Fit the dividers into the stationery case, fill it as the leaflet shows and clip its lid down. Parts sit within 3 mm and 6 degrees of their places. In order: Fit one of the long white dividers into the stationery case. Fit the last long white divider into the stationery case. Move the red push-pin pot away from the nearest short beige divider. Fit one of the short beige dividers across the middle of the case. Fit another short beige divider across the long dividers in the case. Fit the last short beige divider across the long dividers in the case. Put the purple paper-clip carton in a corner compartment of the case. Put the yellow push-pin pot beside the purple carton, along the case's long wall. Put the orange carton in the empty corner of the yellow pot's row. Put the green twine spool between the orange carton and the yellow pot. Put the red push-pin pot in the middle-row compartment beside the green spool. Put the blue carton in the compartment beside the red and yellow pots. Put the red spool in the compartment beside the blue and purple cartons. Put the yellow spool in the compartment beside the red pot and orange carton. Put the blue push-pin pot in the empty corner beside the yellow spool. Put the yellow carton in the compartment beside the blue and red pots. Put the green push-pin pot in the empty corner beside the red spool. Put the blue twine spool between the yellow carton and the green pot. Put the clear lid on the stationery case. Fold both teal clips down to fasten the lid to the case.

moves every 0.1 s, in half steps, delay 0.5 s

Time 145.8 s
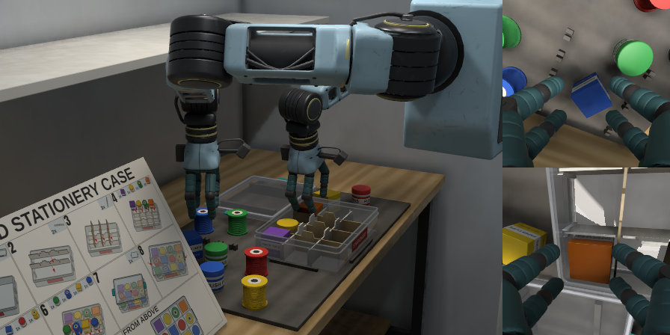C517 R530626602511597522455525414046t519469631i519531631m481531631r481469631e580552638 L477616566500600500495500400039t519528631i519472631m481473631r481528631e484533495

R567476560488534507500t500506499i500491498m500490498r500510498 L549512583
R574484566487540509500t500502500i500497500m500497500r500503500e613480553 L535510556
R578490569487542511500t500499500i500501500m500502500r500498500 L520506531
R578494569487542511500t500498501i500503501m500504501r500496501
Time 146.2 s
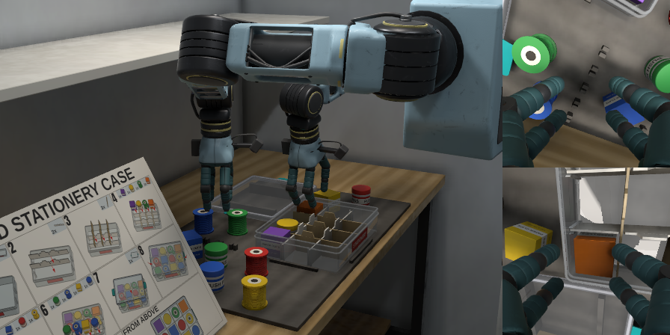C517 R532622604511597521453524415046t519469631i519531631m481531631r481469631e582550641 L485618582500600499495499400039t519528631i519472631m481473631r481528631e488535511

R580498569487542511500
R578502569489542511500t500501500m500500501r500499500
R578506569489542511500r500501500
R570508562491538512500m500499500r500501500
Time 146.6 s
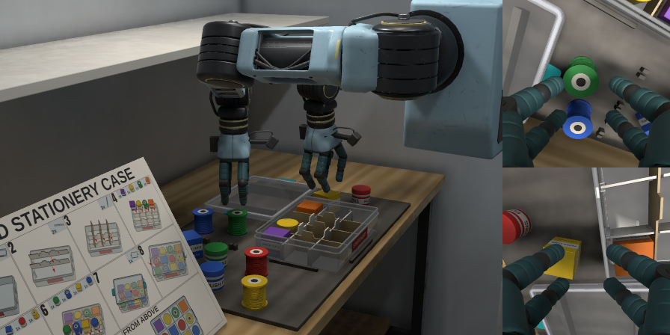C517 R543618614509599512436515425038t519472631i519527630m481526631r481474631e599547649 L491620593500600499495499400039t519528631i519472631m481473631r481528631e493538521

R561506554493532510500
R544504537496522506500
R525502521498514504500
hold
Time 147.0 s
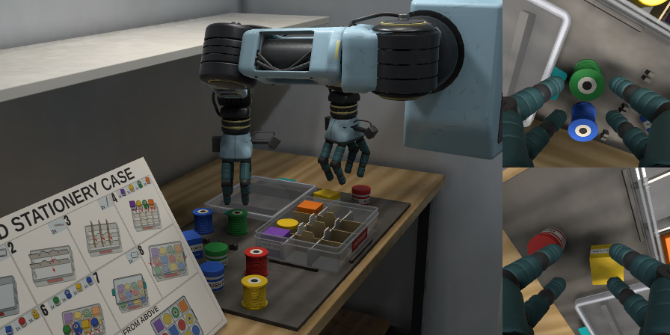C517 R555619625504600504420506441041t519472631i519528631m481528632r481471631e620545652 L492620593500600500495500400039t519528631i519472631m481473631r481528631e493538521

hold
R502498498
hold
hold
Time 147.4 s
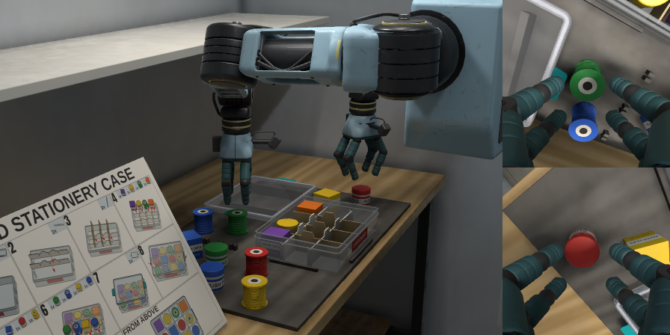C517 R563620632500600500412500453040t519472631i519528631m481528631r481472631e633543651 L492620593500600500495500400039t519528631i519472631m481473631r481528631e493538521

hold
hold
R498498494 L498498494
hold
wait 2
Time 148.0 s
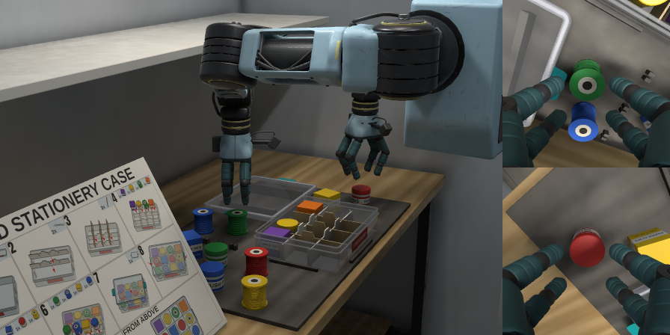C517 R563620632500600500411500454040t519472631i519528631m481528631r481472631e634543650 L492620593500600500495500400039t519528631i519472631m481473631r481528631e493538521

hold
L500516498500498500500
L500532498
L502542498
L502544498
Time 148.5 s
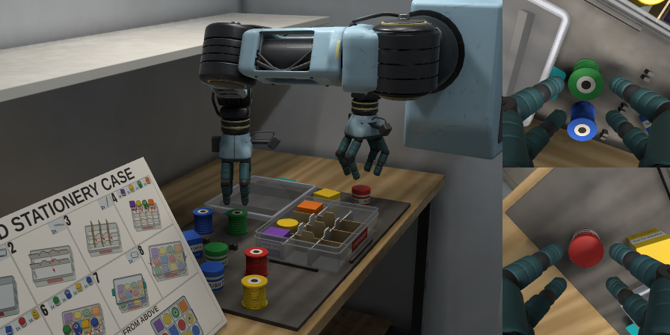C517 R563620632500600500411500454040t519472631i519528631m481528631r481472631e634543651 L491620593500600500495500400039t519528631i519472631m481473631r481528631e493538521

L502536496
L502530496t500495500i500505500m500504500r500496500
L500518496
L500510498m500505500r500496500
Lt500496500i500505500m500504500r500496500
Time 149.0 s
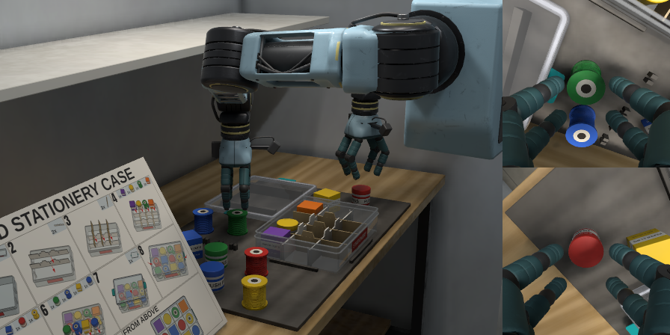C517 R563620632500600500411500454040t519472631i519528631m481528631r481472631e634543651 L491625593500600500496500400039t519528631i519472631m481473631r481528631e494541522

Lt500496500i500505500m500504500r500496500
Lt500496500m500504500r500496500
Lt500499500i500502500m500502500r500499500
L500488496t500496499i500507498m500506498r500494498
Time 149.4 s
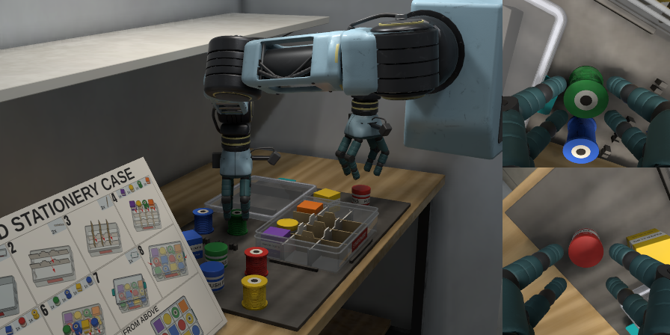C517 R563620632500600500411500454040t519472631i519528631m481528631r481472631e634543651 L491629593500600500496500400031t519524631i519476631m481475631r481525631e494544523

L500472496t500494498i500510497m500510497r500490497e496478498
L500448498
L502430498t499496498i500507497m500507498r500493498
L512422497500504500500t499497499i500506498m500505499r500495499
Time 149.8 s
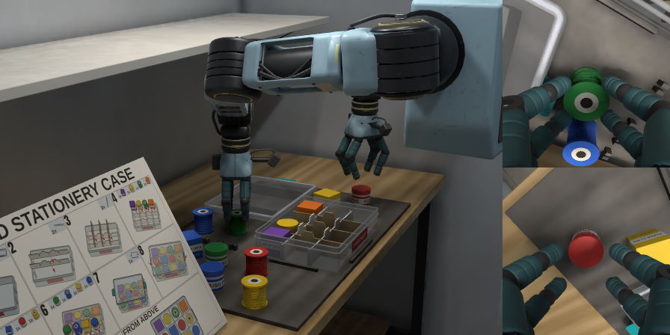C517 R563620632500600500411500454040t519472631i519528631m481528631r481472631e634543651 L491630593500600500496500400026t519521631i519479631m481478631r481522631e494544523

L524424493500510500500
L555440491500522500500t500496499m500506498r500494498
L581458487498532500500i500507498m500507498r500493498
L605472486500540500500t500495499i500508498m500508498r500492498e504476506
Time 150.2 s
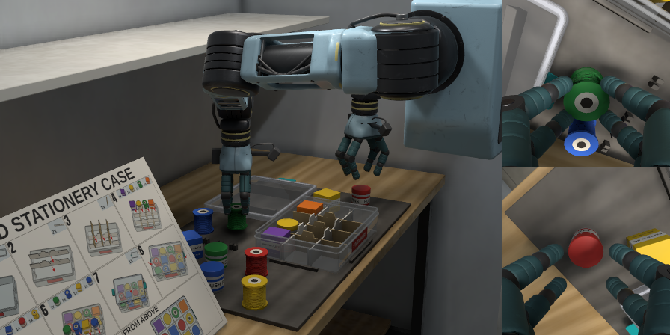C517 R563620632500600500411500454040t519472631i519528631m481528631r481472631e634543651 L492623593500600500496500400024t519520631i519480631m481480631r481521631e493540522

L619480485500544498500e509480517
L621486485500546498500e513480521
L615490485498544498500
L589504487500536498500
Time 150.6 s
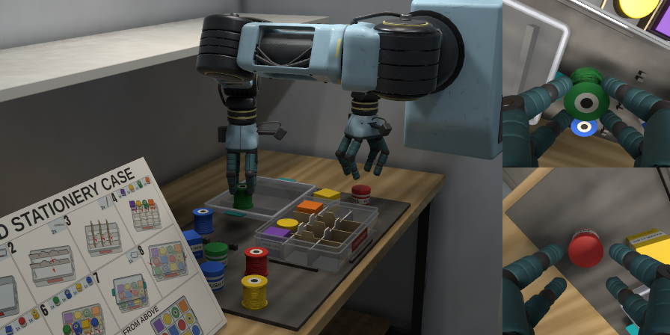C517 R563620632500600500411500454040t519472631i519528631m481528631r481472631e634543651 L498613592500600500487500401024t519521630i519480631m481480631r481521631e492534520

L561518490500524498500m500507498r500493498
L532520494t500496499i500506498m500506498r500494498
Lt500497499i500505498m500505498r500495498
hold
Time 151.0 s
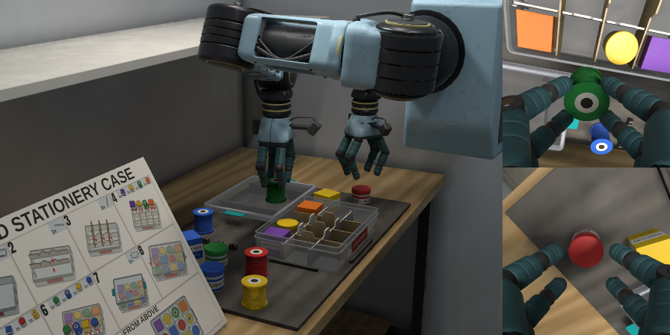C517 R563620632500600500411500454040t519472631i519528631m481528631r481472631e634543651 L516611591500600500463500407024t519521631i519480631m481480631r481521631e493530522

hold
Lr500495499
hold
R500502498 L500502498
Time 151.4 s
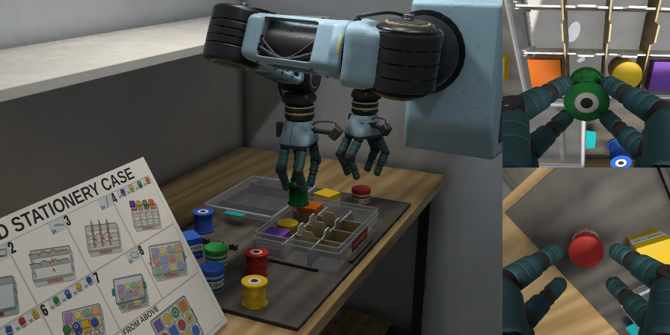C517 R563620632500600500411500454040t519472631i519528631m481528631r481472631e634543651 L524613590500600500454500411024t519521631i519480631m481480631r481521631e495531524

R500514498 L500516498
R500530498 L500532496
R500542500 L500548496
R500544500 L500558496
R502538498 L500558498
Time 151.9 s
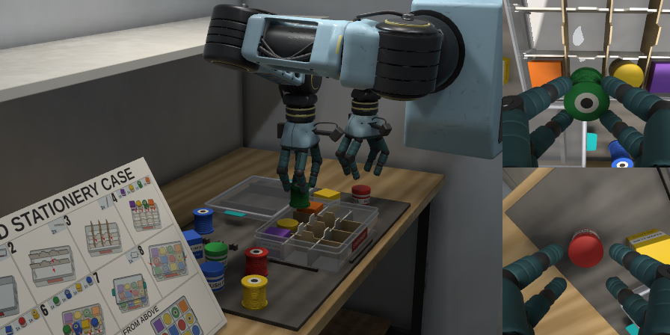C517 R563620632500600500411500454040t519472631i519528631m481528631r481472631e634543651 L524613590500600500454500411025t519521630i519480630m481480630r481522631e495532524

R502530498t500505500i500495500m500495500r500505500 L502554498
R502518496 L500542498i500506498r500493498
R500510498t500505500i500495500m500495500r500505500 L500530496i500505499m500505499r500494499
R500504498t500505500i500495500m500495500r500505500 L500518496t500499500i500502500m500502500r500498500
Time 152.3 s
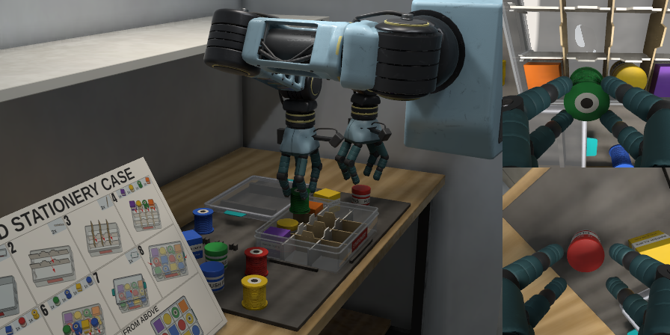C517 R563624632500600500411500454040t519472631i519528631m481528631r481472631e632544651 L524619590501600500454500411025t519521630i519480630m481480630r481522631e495535525

Rt500505500i500495500m500495500r500505500 L500510496t500501500i500499500m500499500r500501500
Rt500505500i500495500m500495500r500505500 Lt500503500i500497500m500497500r500503500
R500496498t500501500i500498500m500498500r500502500 L500498498
R500486498t500504499i500493498m500493498r500506498 L502476498e500482502
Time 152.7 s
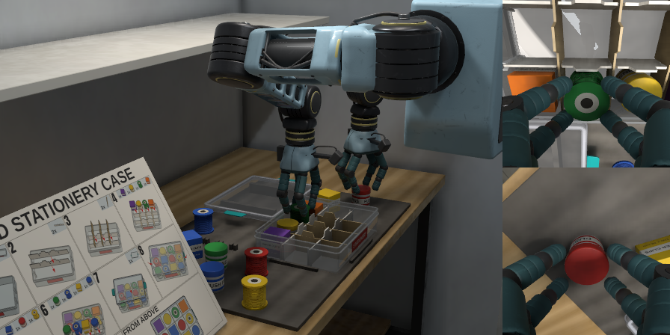C517 R563629632500600500411500454032t519476631i519525631m481524631r481476631e632546651 L524627590501600500454500411025t519521630i519480630m481480630r481521631e496540526

R500472498t500506498i500489496m500489496r500510496 L496454496500502500500t500502500i500498500m500498500r500502500
R500448496 L467442482500510500500t500502500i500498500m500498500
R500430494r500509497 L434446466500520500500t500504500i500496500m500496500r500503500
R498410492i500491497m500491497 L399458450500530500500i500496500r500503500
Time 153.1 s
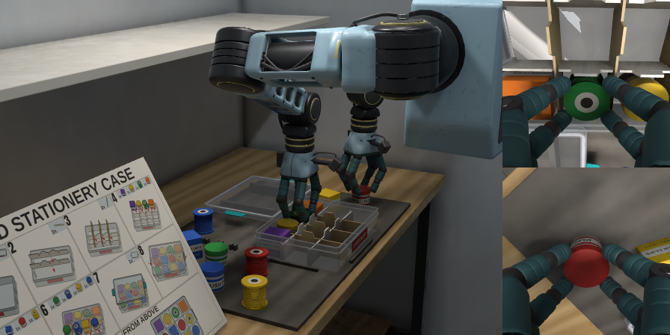C517 R563630632500600500411500454026t519480631i519522632m481521632r481479632e631546651 L524629590501600500454500411029t519523631i519478631m481477631r481523631e496541526

R493404482500496498500 L379472439500536500500t499504500i500495500m500495500r500504500
R477418455500484498500 L368482434500538502500e463484414
R460442424500472498500e437494512 L364490432500540502500t500504500i500496500m500496500r500504500e471488416
R446466397500462500500 L364498432500540502500e475496422
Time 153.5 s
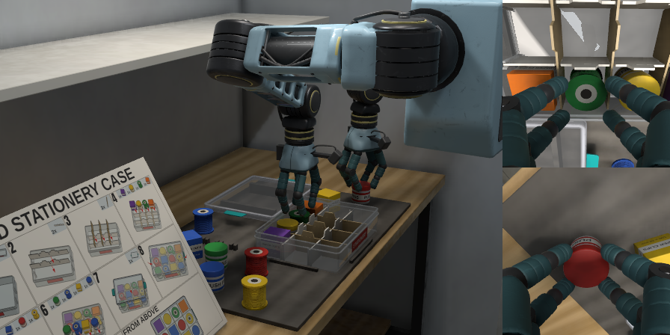C517 R563625632499600500411499454024t519480631i519520631m481519631r481481631e633544651 L522623589500600500451500413033t519525631i519475631m481475631r481525631e494536523

R439480382500458500500 L364502432498540500500t500503500i500496500m500497500r500504500e480504427
R435488376500456500500 L368508432498540500500e486508437
R435494374500456500500 L374510436500538502500t500502500m500497500r500503500e489512447
R435500374500454500500 L393510446500532502500e494506462
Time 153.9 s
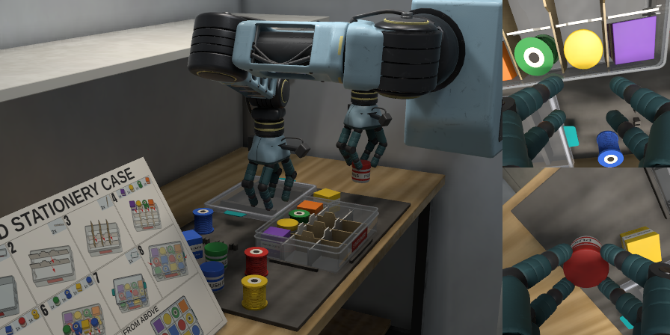C517 R561611629500600500413500451024t519480631i519520631m481519631r481481631e631541651 L503618580500600500436500423042t518529631i519471631m481471631r481529631e487533509

R437506374500456502500 L416508457500526502500e496508474
R441510380498458502500 L448504471
R446514393498462502500
R461522420498470502500
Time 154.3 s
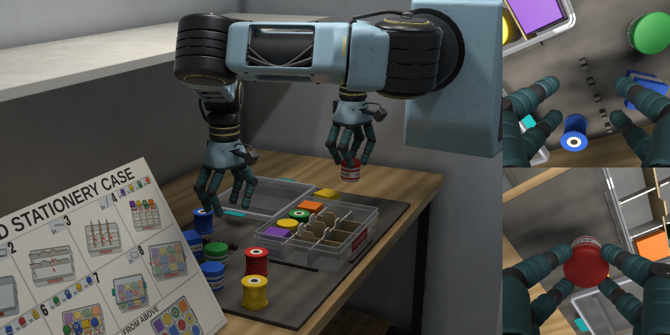C517 R551608611500600500426500433024t519480631i519520631m481519631r481481631e611542652 L482619570501600500421501439049t519533631i519467631m481468631r481533631e484534498

R475528448
R490524473
hold
R500506496500498500500
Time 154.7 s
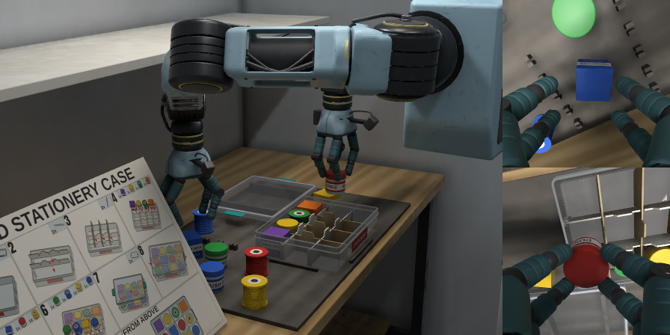C517 R541609592500600501444501417024t519480631i519520631m481519631r481481631e590546646 L469620563501600500413500450050t519534631i519467631m481466631r481534631e484535494

hold
hold
hold
hold
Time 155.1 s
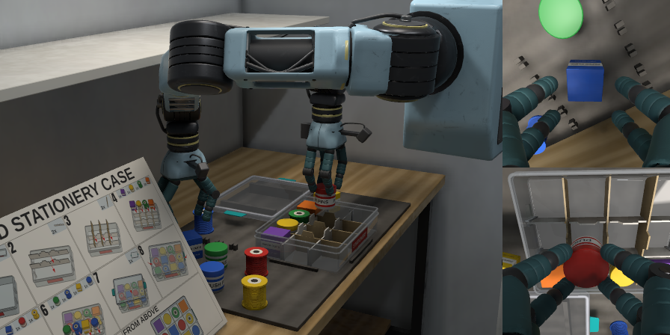C517 R536613583500600500453500412024t519480631i519520631m481519631r481481631e584549642 L468620563500600500413500451050t519534631i519467631m481466631r481534631e484535494

hold
R504498502 L502498502
hold
hold
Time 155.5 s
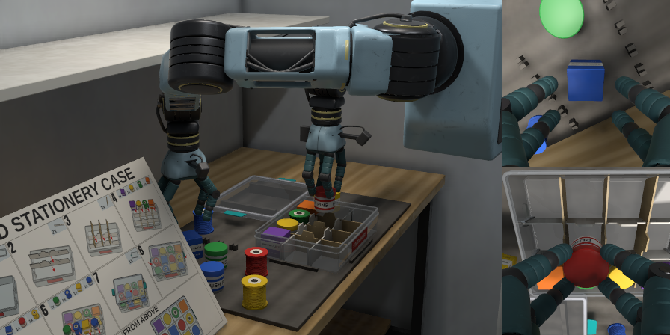C517 R536613583500600500454500411024t519480631i519520631m481519631r481481631e584549642 L468620563500600500413500451050t519534631i519467631m481466631r481534631e484535494

hold
R502500500 L504500500
hold
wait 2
R502516500 L502514498
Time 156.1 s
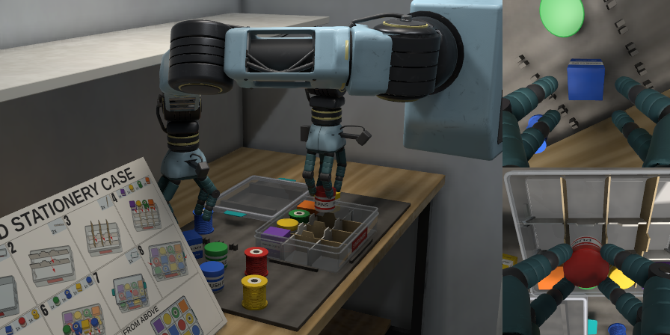C517 R536613583500600500454500411024t519480631i519520631m481519631r481481631e584549642 L468620563500600500413500451050t519534631i519467631m481466631r481534631e484535494

R502532498 L502530498
R502550498 L502542498
R502558498 L504542498
R502558500 L502536498
R502554500t499506498 L502528498t500495500i500505500m500505500r500495500
R504542500 L502518498
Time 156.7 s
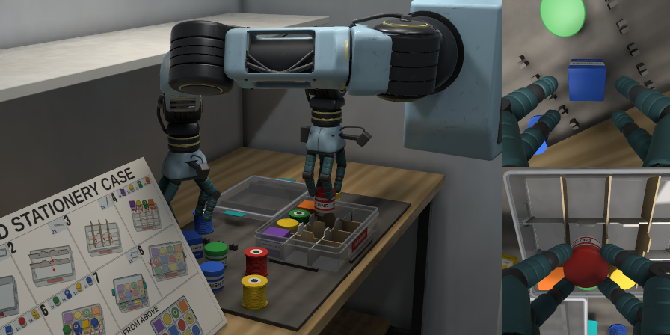C517 R536615583500600500454500411024t519480631i519520631m481519631r481481631e584550642 L468622563500600500413500451050t519534631i519467631m481466631r481534631e484536495

R502532500t500505498i500494498m500494498r500506498 L502510498
R502520500t500502499i500498499m500498499r500502499 Lt500496500i500505500m500505500r500495500
Rt500499500i500501500m500501500r500499500 Lt500496500m500505500r500495500
Rt500496500i500503500m500503500r500497500 Lt500501500i500500501m500500501r500499500
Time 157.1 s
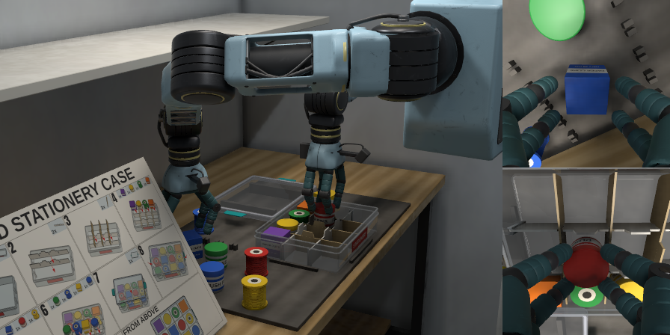C517 R536625583500600500454500411024t519480631i519520631m481519631r481481631e584554641 L468628563500600500413500451049t519533631i519467631m481467631r481533631e484539496

R502498498t500496500i500503500m500503500r500496500 L502498500t500497499i500505499m500505499r500495499
R502476498i500503500m500503500e498484504 L502488500t500494499i500511498m500510498r500490498
R502454504t500497500i500503500m500504500r500497500e501472510 L502472500
R500440534500504502500i500502500r500497500 L502448500
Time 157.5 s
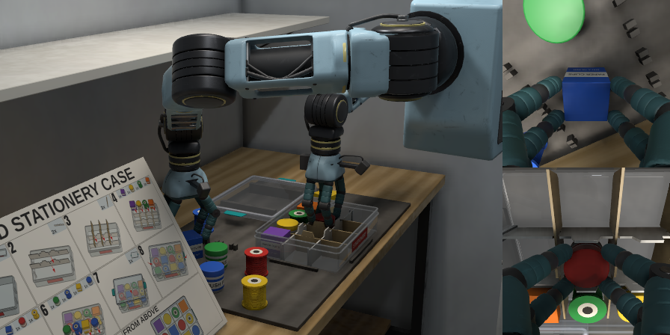C517 R536629583500600500454500411026t519480631i519522631m481521631r481480631e584556640 L468629563500600500413500451041t519528631i519471631m481471631r481529631e484540496

R500440570500510500500t500496500i500503500m500504500r500496500 L504430498
R500452606500516500500 L510420501500504500500
R498464630500518500500t500496500i500504500m500504500r500496500 L522424501500510500500e499462488
R498474642500520500500 L546444505500522500500e500464496
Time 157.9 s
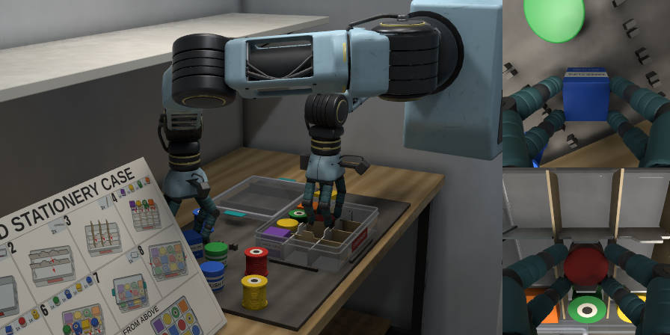C517 R536626583500600500454500411033t519476631i519525631m481524631r481476631e584554640 L468628563500600500413500451039t519528631i519472631m481472631r481528631e484539496

R497482648500520500500t500497500i500504500m500504500r500496500 L572468508500532500500e502474502
R499488650500520500500e565478522 L592484509500542500500
R499492650502522500500t500497500i500503500m500504500r500496500 L602490510500546500500
R497496646502520500500 L605488512500548500500
